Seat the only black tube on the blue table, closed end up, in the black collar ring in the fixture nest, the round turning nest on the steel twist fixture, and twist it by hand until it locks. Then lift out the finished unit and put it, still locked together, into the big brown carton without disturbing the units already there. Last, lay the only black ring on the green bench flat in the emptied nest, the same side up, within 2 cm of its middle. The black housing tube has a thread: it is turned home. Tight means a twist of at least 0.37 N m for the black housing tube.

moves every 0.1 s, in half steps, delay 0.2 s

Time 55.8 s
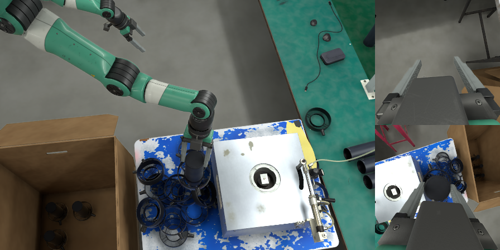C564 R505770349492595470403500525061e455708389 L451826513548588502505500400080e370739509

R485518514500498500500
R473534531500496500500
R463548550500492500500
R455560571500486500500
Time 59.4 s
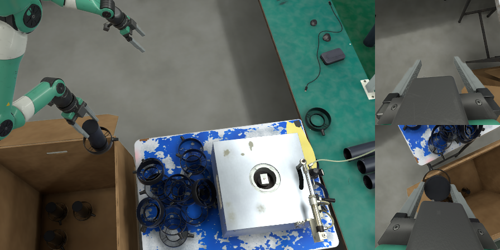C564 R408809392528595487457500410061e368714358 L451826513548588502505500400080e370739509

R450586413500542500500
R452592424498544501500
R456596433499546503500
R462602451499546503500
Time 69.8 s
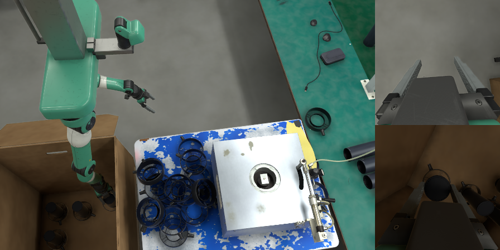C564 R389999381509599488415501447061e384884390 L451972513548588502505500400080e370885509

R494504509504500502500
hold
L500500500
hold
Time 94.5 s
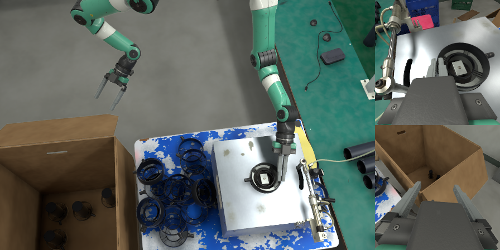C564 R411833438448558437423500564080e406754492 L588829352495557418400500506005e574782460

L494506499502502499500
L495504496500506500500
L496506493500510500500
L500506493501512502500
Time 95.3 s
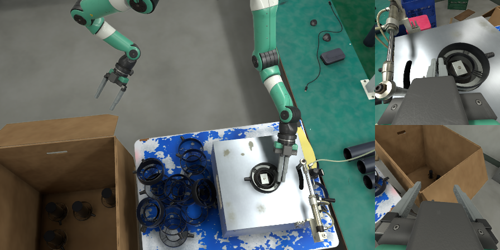C564 R411833439448558437423500564080e406754492 L588829351489557418401499513005e575781458

L496506500502500499500
L496506500502498499500
L498506504500494500500
L499506506501492502500
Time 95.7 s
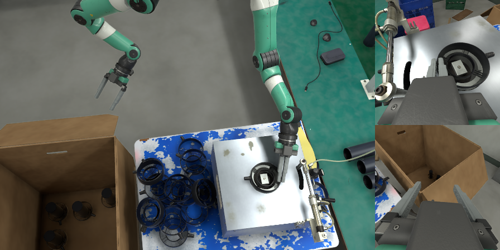C564 R411833439448558437423500564080e406754492 L588829351488557419401500514005e575781458

L499506506501492502500
hold
hold
hold
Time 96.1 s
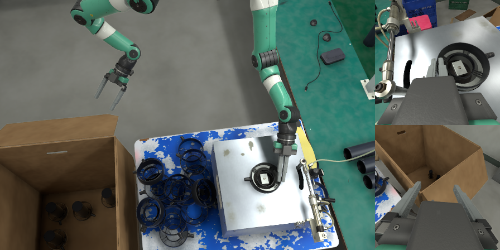C564 R411833438448558437423500564080e406754492 L588829352492557418400500510005e574782459

hold
L497506502500500500512
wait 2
L498504501
hold
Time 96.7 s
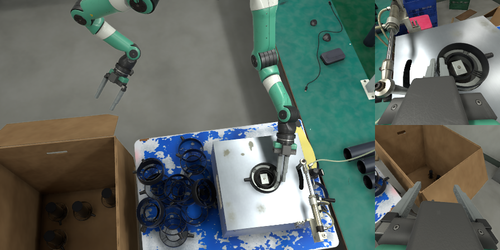C564 R411833439448558437423500564080e406754492 L588830352492557418400500510017e574782459

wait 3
L501494502
L500488504
L502476515500498500500
L504466528500496500500
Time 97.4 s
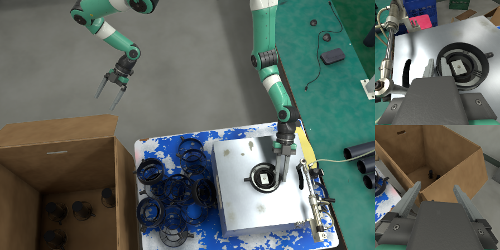C564 R411833439448558437423500564080e406754492 L588830352492557418400500510017e574782459

L507460552498492501500
L510458572496490500500
L511464585494486502500
L512470587493486500500
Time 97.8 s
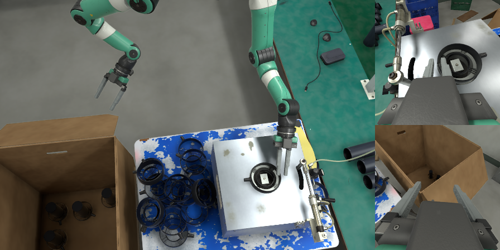C564 R411833438448558437423500564080e406754492 L589823360495556417400500506017e572785468

L510480572493488500500
L507486552496492500500
L504492528
hold
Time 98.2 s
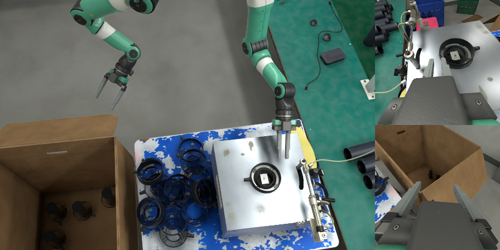C564 R411833439447558437423500564080e406754492 L590819373501553415400500499017e567788481

hold
hold
hold
hold
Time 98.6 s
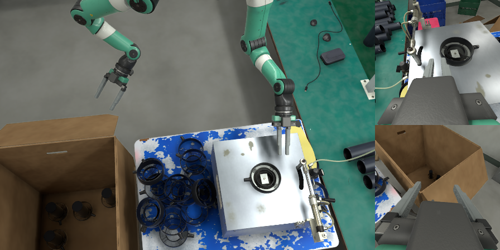C564 R411833439448558437423500564080e406754492 L591818374502553415400500498017e567788483

hold
hold
hold
hold
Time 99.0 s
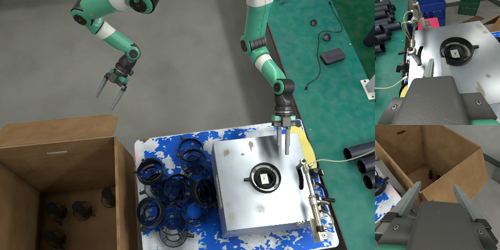C564 R411833439448558437423500564080e406754492 L591818374502553415400500498017e567788483

hold
hold
hold
hold
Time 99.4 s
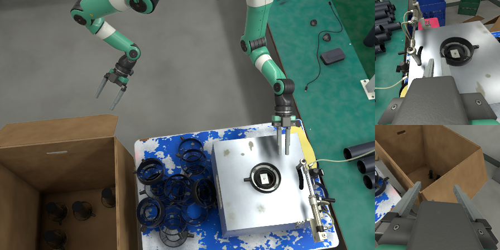C564 R411833439448558437423500564080e406754492 L591818374502553415400500498017e567788483

done
